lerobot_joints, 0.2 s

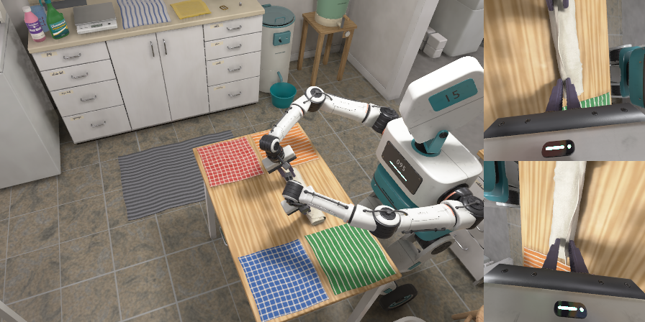R joints 105 34 -109 72 119 -104 -54, 458 -246 850, -42 0 -91, 91 -1 -42, 23. L joints 95 -6 -93 40 121 -100 -39, 472 -61 851, -41 -18 -89, -91 0 42, 9. Torso joints 227. Base. Camera 1000 630 2077, -23 -62 -75, -94 34 1
{"right_j1.pos": 104.6, "right_j2.pos": 34.1, "right_j3.pos": -109.4, "right_j4.pos": 71.5, "right_j5.pos": 119.5, "right_j6.pos": -104.1, "right_j7.pos": -54.1, "right_grip.pos": 18, "left_j1.pos": 94.6, "left_j2.pos": -6.0, "left_j3.pos": -93.3, "left_j4.pos": 40.0, "left_j5.pos": 121.3, "left_j6.pos": -99.8, "left_j7.pos": -39.2, "left_grip.pos": 7, "t1.pos": 227.1, "forward.pos": 0.0, "left.pos": 0.0, "turn_left.pos": 0.0}

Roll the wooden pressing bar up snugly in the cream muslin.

{"right_j1.pos": 104.6, "right_j2.pos": 34.2, "right_j3.pos": -109.2, "right_j4.pos": 71.6, "right_j5.pos": 118.9, "right_j6.pos": -103.4, "right_j7.pos": -54.2, "right_grip.pos": 23, "left_j1.pos": 94.2, "left_j2.pos": -5.5, "left_j3.pos": -93.1, "left_j4.pos": 40.4, "left_j5.pos": 120.8, "left_j6.pos": -98.8, "left_j7.pos": -39.9, "left_grip.pos": 23, "t1.pos": 227.1, "forward.pos": -0.2, "left.pos": 0.0, "turn_left.pos": 0.0}
